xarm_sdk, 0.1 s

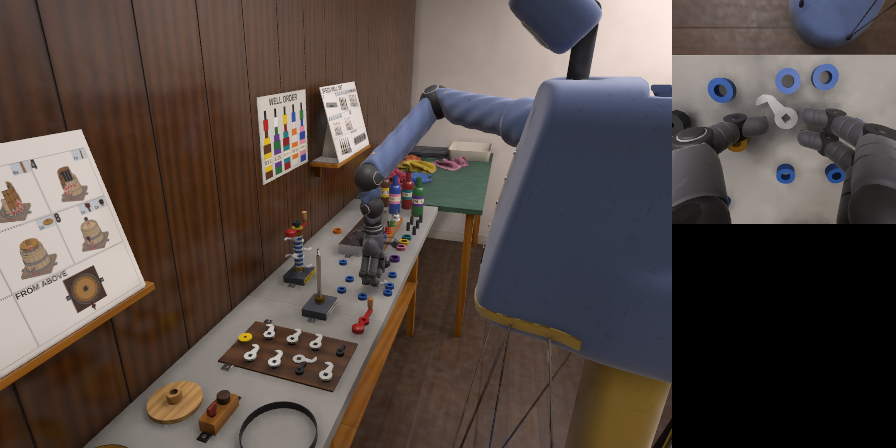R 569 -221 18, -7 0 -100, -11 99 0, 35, tips 0 -30 159, 15 28 160, -15 28 160. Base. Camera 10 971 736, 48 -80 -36, -86 -51 -1
arm.set_servo_cartesian([568.9, -220.6, 18.0, 179.8, -4.1, -173.7])
arm.set_gripper_position(197)
arm.move_thumb(0.0, -29.7, 158.6)
arm.move_index(15.2, 28.5, 160.1)
arm.move_middle(-15.2, 27.8, 159.9)
base.move(0.0, 0.0, 0.0)

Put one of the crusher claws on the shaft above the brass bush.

arm.set_servo_cartesian([567.6, -220.4, 5.6, 179.5, -4.1, -173.7])
arm.move_thumb(0.0, -29.4, 158.6)
arm.move_index(15.2, 28.6, 160.0)
arm.move_middle(-15.2, 28.1, 160.0)
